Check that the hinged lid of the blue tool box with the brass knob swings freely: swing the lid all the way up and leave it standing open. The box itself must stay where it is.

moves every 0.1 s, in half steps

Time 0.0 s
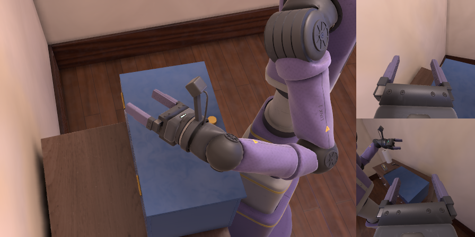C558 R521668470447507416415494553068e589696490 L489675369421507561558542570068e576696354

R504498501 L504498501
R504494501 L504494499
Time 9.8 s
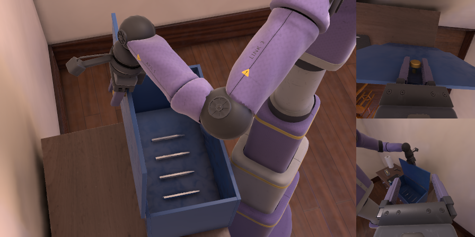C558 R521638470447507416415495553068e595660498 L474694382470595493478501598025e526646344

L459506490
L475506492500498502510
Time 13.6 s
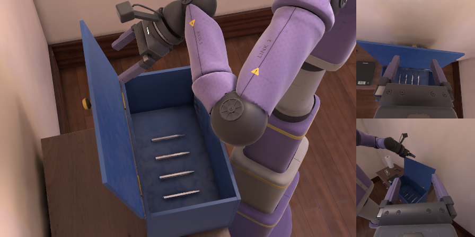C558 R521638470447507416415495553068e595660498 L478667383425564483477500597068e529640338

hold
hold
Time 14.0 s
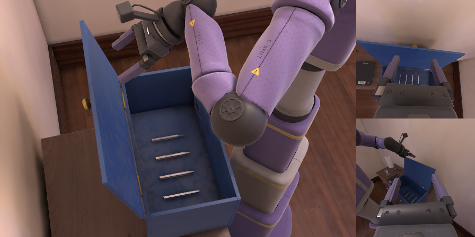C558 R521638470447507416415495553068e595660498 L478667383425564483477500597068e529640338

hold
hold
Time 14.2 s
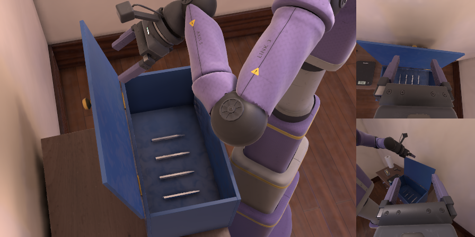C558 R521638470447507416415495553068e595660498 L478667383425564483477500597068e529640338

hold
hold
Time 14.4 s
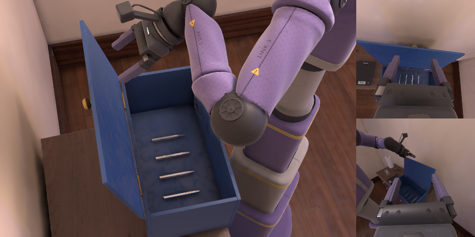C558 R521638470447507416415495553068e595660498 L478667383425564483477500597068e529640338

done
